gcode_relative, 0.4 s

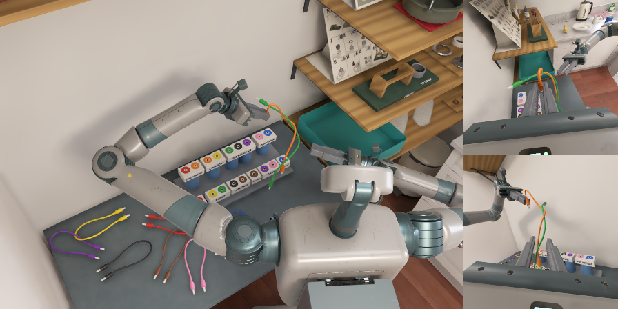R 520 -63 336, 35 93 8, 87 -29 -40, 30. L 554 131 491, 33 -71 -62, -91 -42 0, 13. Base. Camera -462 338 1559, 62 -6 -78, -6 -100 3

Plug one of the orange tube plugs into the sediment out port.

T1 G91 G1 X0.4 Y0.7 Z0.2
T2 G91 G1 X-0.6 Y0.9 Z-0.2 A0.0 B0.0 C0.0 S0.3
